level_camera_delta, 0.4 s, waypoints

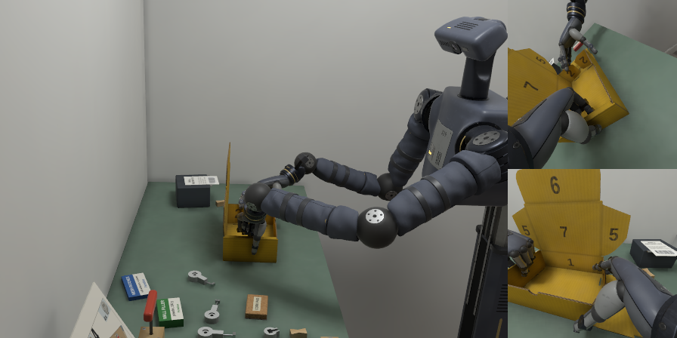R 57 768 1687, -19 74 -64, -98 -19 7, 96, tips 15 -15 122, 21 105 124, 6 110 123, -15 112 120, -28 106 101. L 33 784 1476, -7 100 -1, 4 0 -100, 2, tips 15 -31 125, 19 -50 122, 7 -46 59, -10 -43 56, -22 -42 51. Base. Camera 1678, 1 35 94, 100 -4 0

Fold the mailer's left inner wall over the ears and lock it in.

R498501500500500500500t500500499i500504498m492498501r508497500l500502498 L501505497501500499499t500501500i500499500m500500501r500500500l500500500 B500500500
